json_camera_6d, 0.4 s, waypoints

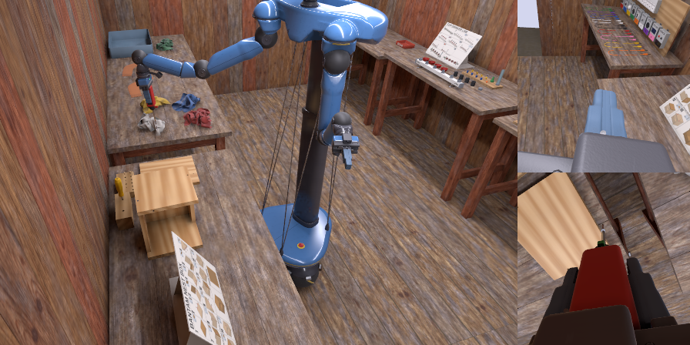R -584 -396 2062, 8 82 57, 0 -57 82, 46. L 324 -28 1393, -2 79 -62, -100 -2 1, 0. Base. Camera 1300, 2 -80 -60
{"right": {"position": [-0.584, -0.396, 2.062], "rotation": [-0.997, 0.062, 0.047, 0.003, -0.572, 0.820], "gripper": 0.046}, "left": {"position": [0.324, -0.028, 1.393], "rotation": [0.007, -0.615, -0.788, -1.000, -0.023, 0.009], "gripper": 0.000}, "base": [0.000, 0.000, 0.000]}

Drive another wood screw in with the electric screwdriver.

{"right": {"position": [-0.567, -0.327, 1.933], "rotation": [-0.993, 0.121, -0.008, -0.075, -0.557, 0.827], "gripper": 0.036}, "left": {"position": [0.325, -0.029, 1.393], "rotation": [0.008, -0.615, -0.788, -1.000, -0.024, 0.009], "gripper": 0.000}, "base": [0.000, 0.000, 0.000]}
